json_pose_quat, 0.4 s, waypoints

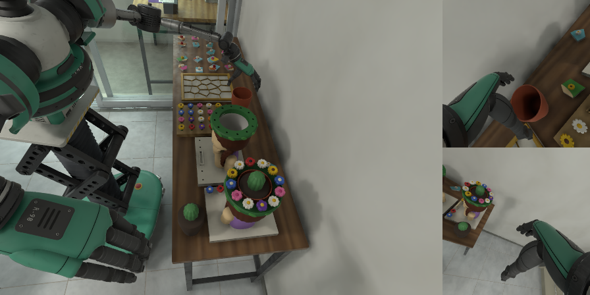R 367 -462 454, 0 0 -100, 100 0 0, 96, tips 15 -12 123, 21 106 124, 4 106 125, -13 107 122, -28 104 102. L 623 367 152, 2 0 -100, -99 15 -2, 96, tips 15 21 119, 21 -114 120, 4 -114 121, -13 -115 117, -28 -112 97. Base. Camera 510 -557 814, 4 63 -77, 99 6 10
{"right": {"position": [0.367, -0.462, 0.454], "rotation": [0.000, -0.707, -0.707, 0.000], "gripper": 0.096, "thumb": [0.015, -0.012, 0.123], "index": [0.021, 0.106, 0.124], "middle": [0.004, 0.106, 0.125], "ring": [-0.013, 0.107, 0.122], "little": [-0.028, 0.104, 0.102]}, "left": {"position": [0.623, 0.367, 0.152], "rotation": [0.005, -0.651, 0.759, -0.007], "gripper": 0.096, "thumb": [0.015, 0.021, 0.119], "index": [0.021, -0.114, 0.120], "middle": [0.004, -0.114, 0.121], "ring": [-0.013, -0.115, 0.117], "little": [-0.028, -0.112, 0.097]}, "base": [0.000, 0.000, 0.000]}

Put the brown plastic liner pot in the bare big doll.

{"right": {"position": [0.367, -0.461, 0.454]}, "left": {"position": [0.625, 0.360, 0.118], "rotation": [0.006, -0.651, 0.759, -0.008], "thumb": [0.015, 0.020, 0.118], "middle": [0.004, -0.114, 0.122], "little": [-0.029, -0.112, 0.096]}}
